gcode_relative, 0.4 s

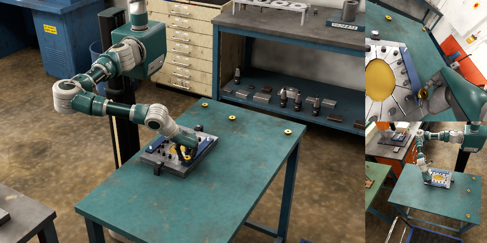R 458 -350 61, 0 0 -100, 79 61 0, 11, tips 15 28 124, 15 63 126, 7 45 63, -10 43 56, -22 42 51. Base. Camera 1051 -1425 993, -42 74 -53, 88 48 -3

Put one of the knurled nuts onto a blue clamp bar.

G91 G1 X0.6 Y-0.2 Z1.2 A0.1 B0.2 C11.1 S10.7
M100 (thumb) -4.2 -18.8 5.0
M100 (index) -3.0 17.5 5.9
